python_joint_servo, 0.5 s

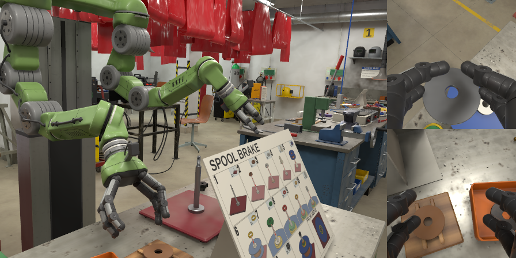R joints 0 -22 62 63 148 70 -92, 630 -242 954, 68 -19 -70, -26 -97 1, 81, tips 18 -48 147, 18 48 147, -18 48 147, -18 -48 147. L joints 4 -28 82 66 122 100 -86, 570 348 1082, 51 49 -70, 69 -72 0, 12, tips 18 18 143, 18 -10 141, -18 -41 147, -18 42 146. Torso joints 773. Base. Camera 1067 -647 1254, -60 78 -18, 78 62 5
right.servo_j([-0.006, -0.391, 1.086, 1.106, 2.581, 1.222, -1.607])
right.gripper.move(0.081)
right.move_thumb(0.018, -0.048, 0.147)
right.move_index(0.018, 0.048, 0.147)
right.move_middle(-0.018, 0.048, 0.147)
right.move_ring(-0.018, -0.048, 0.147)
left.servo_j([0.072, -0.489, 1.429, 1.148, 2.129, 1.738, -1.509])
left.gripper.move(0.012)
left.move_thumb(0.018, 0.018, 0.143)
left.move_index(0.018, -0.010, 0.141)
left.move_middle(-0.018, -0.041, 0.147)
left.move_ring(-0.018, 0.042, 0.146)
torso.move(0.773)
base.move(0.000, 0.000, 0.000)

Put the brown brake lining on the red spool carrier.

right.servo_j([-0.166, -0.448, 0.943, 1.211, 2.389, 0.932, -1.212])
right.gripper.move(0.083)
right.move_thumb(0.018, -0.049, 0.147)
right.move_index(0.018, 0.049, 0.147)
right.move_middle(-0.018, 0.049, 0.147)
right.move_ring(-0.018, -0.049, 0.147)
left.move_middle(-0.018, -0.020, 0.143)
left.move_ring(-0.018, 0.021, 0.143)
